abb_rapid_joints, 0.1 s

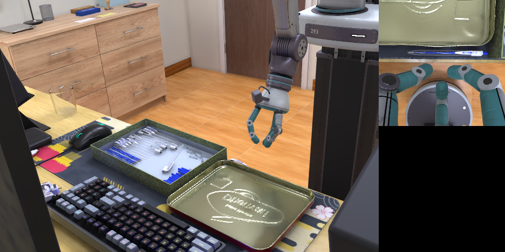R joints 1 66 128 -42 118, 428 -7 75, 47 -1 -88, -43 -87 -22, 19, tips 0 -19 122, 13 7 121, -13 7 121. Torso joints 712. Camera 1137 428 538, -65 -61 -45, -66 75 -8
MoveAbsJ [1.3,66.1,127.7,-41.7,118.0], vmax, fine, tool0;
g_MoveTo 18.6;
Set_thumb [0.0,-19.1,121.8];
Set_index [12.5,7.2,121.2];
Set_middle [-12.5,7.2,121.2];
Set_torso [712.0];

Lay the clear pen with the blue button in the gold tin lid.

MoveAbsJ [1.6,69.7,124.8,-42.5,118.4], vmax, fine, tool0;
g_MoveTo 13.1;
Set_thumb [0.0,-20.1,122.8];
Set_index [17.5,10.2,123.2];
Set_middle [-17.5,10.2,123.2];
